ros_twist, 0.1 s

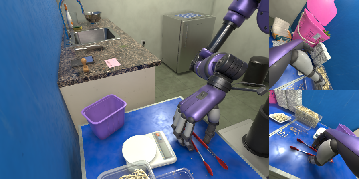R 676 75 29, 5 21 -98, 100 -3 4, 58, tips 27 39 218, 37 124 219, 7 123 219, -22 124 213, -48 129 191. L 727 419 293, 92 -34 -21, -30 -93 23, 168, tips 26 18 216, 37 -182 218, 7 -183 219, -22 -184 213, -49 -181 180. Camera 1041 405 612, -24 -79 -56, -94 34 -7

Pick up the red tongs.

right_twist: {linear: {x: 0.000, y: 0.000, z: 0.000}, angular: {x: 0.00, y: 0.00, z: 0.00}}
right_gripper: {position: 0.050}
right_thumb: {thumb_x: -0.007, thumb_y: 0.023, thumb_z: 0.001}
right_index: {index_x: 0.000, index_y: -0.028, index_z: 0.003}
right_middle: {middle_x: 0.000, middle_y: -0.013, middle_z: 0.000}
right_ring: {ring_x: 0.000, ring_y: -0.011, ring_z: 0.000}
right_little: {little_x: 0.000, little_y: 0.000, little_z: 0.000}
left_twist: {linear: {x: 0.000, y: 0.000, z: 0.000}, angular: {x: 0.00, y: 0.00, z: 0.00}}
left_gripper: {position: 0.168}
left_thumb: {thumb_x: 0.000, thumb_y: 0.000, thumb_z: 0.000}
left_index: {index_x: 0.000, index_y: 0.000, index_z: 0.000}
left_middle: {middle_x: 0.000, middle_y: 0.000, middle_z: 0.000}
left_ring: {ring_x: 0.000, ring_y: 0.000, ring_z: 0.000}
left_little: {little_x: 0.000, little_y: 0.000, little_z: 0.000}
